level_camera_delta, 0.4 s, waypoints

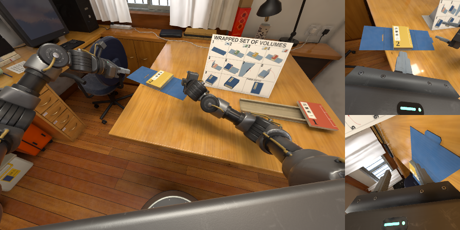R 84 434 619, -9 37 93, -21 90 -38, 65. L -237 367 589, 58 56 59, 71 0 -70, 0. Base. Camera 542, 0 78 63, 100 0 0

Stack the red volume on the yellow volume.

R600489467508507490503 B500500500
